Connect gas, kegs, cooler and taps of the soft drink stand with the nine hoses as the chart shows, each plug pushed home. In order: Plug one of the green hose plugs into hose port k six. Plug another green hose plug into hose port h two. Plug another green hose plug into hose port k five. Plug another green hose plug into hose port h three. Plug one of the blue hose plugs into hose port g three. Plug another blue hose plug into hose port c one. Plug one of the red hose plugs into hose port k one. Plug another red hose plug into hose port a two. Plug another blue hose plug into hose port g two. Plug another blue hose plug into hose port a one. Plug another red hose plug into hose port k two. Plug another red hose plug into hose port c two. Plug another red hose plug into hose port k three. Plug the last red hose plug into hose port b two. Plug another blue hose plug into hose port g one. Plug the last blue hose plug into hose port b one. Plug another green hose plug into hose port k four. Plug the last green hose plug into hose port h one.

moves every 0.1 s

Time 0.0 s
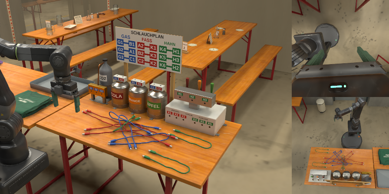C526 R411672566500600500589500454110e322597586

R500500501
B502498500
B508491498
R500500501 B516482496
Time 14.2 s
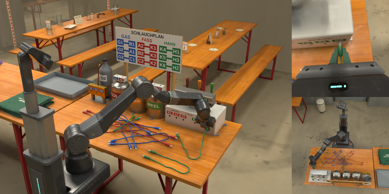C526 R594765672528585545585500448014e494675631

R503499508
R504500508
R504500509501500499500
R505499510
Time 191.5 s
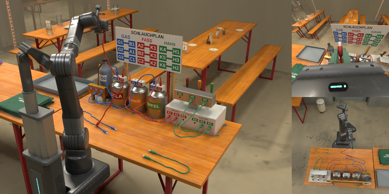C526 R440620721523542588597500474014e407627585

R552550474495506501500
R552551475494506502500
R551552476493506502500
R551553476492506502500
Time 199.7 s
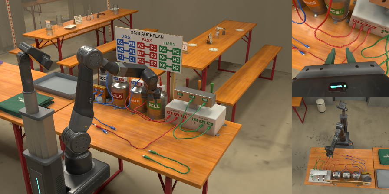C526 R508727681506592539599499486033e430629619

R434507509499475501500
R434509511499474501500
R434510512500474501500
R435511513500475501500
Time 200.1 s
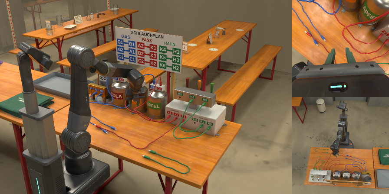C526 R481730685492593537597500523033e421627615

R436513514500475501500
R437515515501475502500
R438517516501476502500
R438520517501477502500
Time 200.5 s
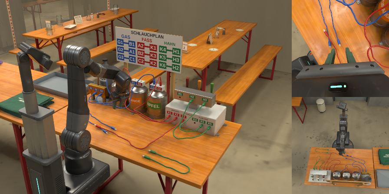C526 R454736691478592532583500555033e417627616

R439523518501478502500
R441526518502479502500
R447531518502481501500
R456535517502484501500
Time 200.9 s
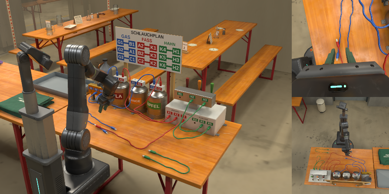C526 R427748700467591524560500580033e415629626

R471534514501489502500
R485529510501493501500
R494517505
hold
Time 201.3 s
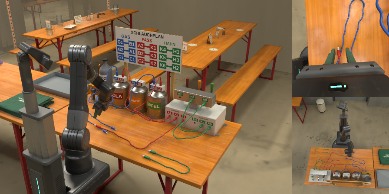C526 R419759705463591521550500587033e416633639

R499500499
hold
hold
hold
R501500499
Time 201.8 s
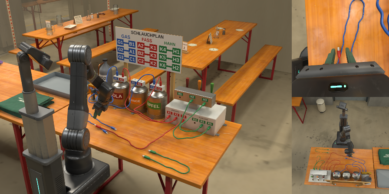C526 R419759705463591521550500587033e416633639

hold
R501500499
hold
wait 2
R502506496501499502500
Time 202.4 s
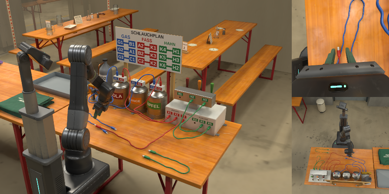C526 R419760705463590521550500587033e416633639

R503512492502499503500
R504517491503499506500
R503519491504499508500
R503522493503500507500
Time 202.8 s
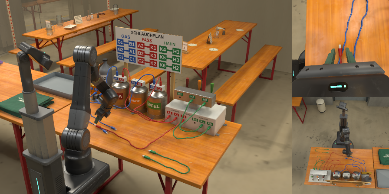C526 R420766701456586524548500587033e421636645

R501522496502500504500
R500519498
R500514499
R500509499
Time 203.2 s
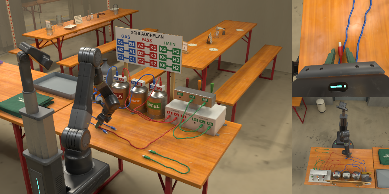C526 R421775700453584526548500588033e426640652

R500505499
R500502499
hold
hold
R500499499500500500467
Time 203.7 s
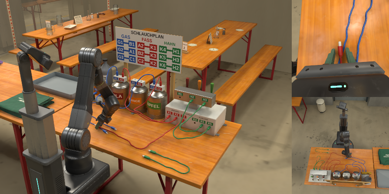C526 R421776700453584526548500587033e426641653

hold
hold
hold
hold
hold
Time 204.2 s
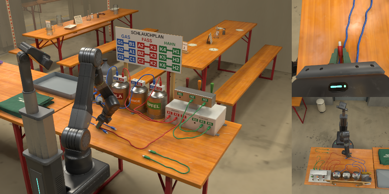C526 R421776700453584526548500587014e426641653

hold
hold
R499489499
R499477498
R498463496499498497500
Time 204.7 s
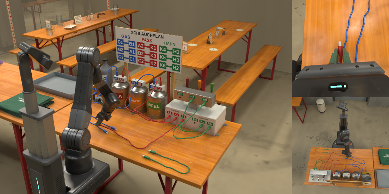C526 R421770700453585526548500588014e424638649

R499454496497495494500
R502448498495492489500
R506447502493490484500
R511447508492488481500
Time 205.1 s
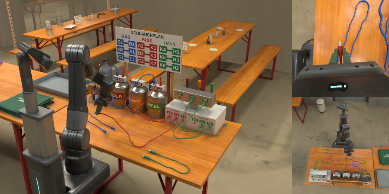C526 R422748700467594513537500593014e415630631

R515450514493486479500
R520454520493485477500
R524457525494485475500
R528462529496485474500
